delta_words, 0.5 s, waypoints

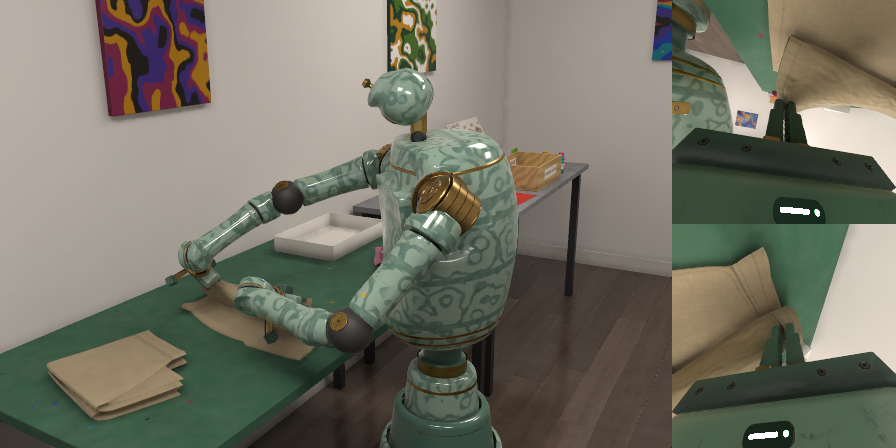R -402 685 1856, -9 64 76, -71 -58 40, 7. L -104 663 1586, 47 46 76, -85 1 52, 4. Base. Camera 764, -1 27 96, 100 3 0

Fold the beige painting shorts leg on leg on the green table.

R right 9 up 20 away 22 tipaway 3 cw 4 tipright 5 open 1 L right 23 up 45 away 50 tipaway 0 close 4 B500500500
